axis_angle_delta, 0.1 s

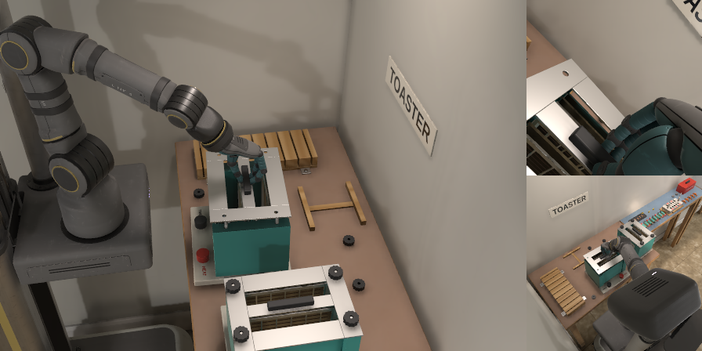R 387 -91 195, 0 1 -100, 100 -6 0, 9, tips 13 29 104, 18 51 105, 4 51 105. Base. Camera 256 -1022 1009, 13 75 -65, 99 -17 0

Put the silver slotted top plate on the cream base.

position: 0.0 0.0 -0.8; rotation: -0.71 0.63 -0.32 0.1; gripper: 0.0; thumb: 0.2 1.8 -0.7; index: -0.1 -1.0 -0.4; middle: 0.0 -0.6 -0.3
base: 0.0 0.0 0.0
